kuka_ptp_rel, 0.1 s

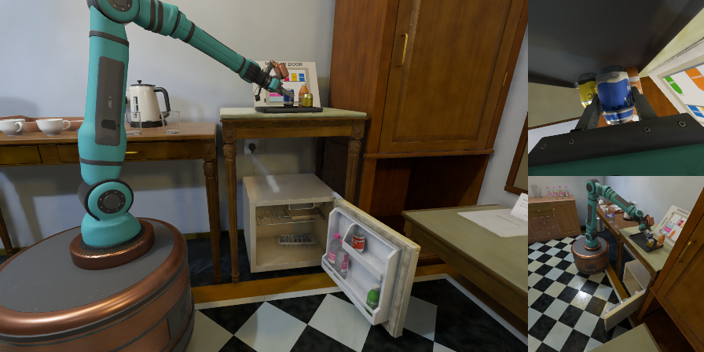R joints -7 7 105 111 -23 -101, 887 22 954, 84 -26 -47, 29 96 0, 51. Base. Camera 18 -961 967, 56 77 -31, 81 -59 0

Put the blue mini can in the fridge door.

PTP_REL {A1 0.08, A2 -1.39, A3 0.55, A4 0.78, A5 -1.58, A6 -0.35}
GRIP(47.0)
